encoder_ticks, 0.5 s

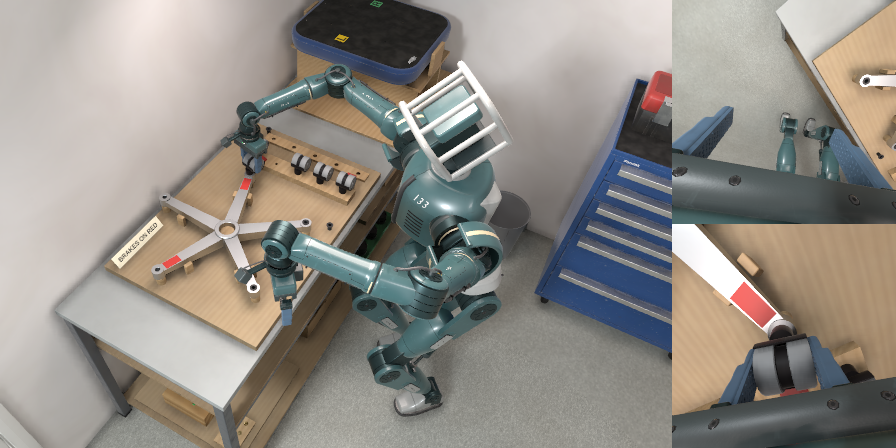R joints 103 61 -115 76 -80 77 -22, 508 -444 118, 2 2 -100, 57 -82 0, 52. L joints 132 37 -118 75 -59 98 -148, 508 260 369, 0 0 -100, 0 -100 0, 110. Torso joints 321. Base. Camera 594 982 1476, -17 -63 -76, -98 21 5
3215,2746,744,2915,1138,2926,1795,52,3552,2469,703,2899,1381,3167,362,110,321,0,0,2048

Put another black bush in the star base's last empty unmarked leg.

3220,2740,743,2910,1137,2943,1797,69,3552,2469,703,2900,1381,3167,363,110,321,0,0,2048
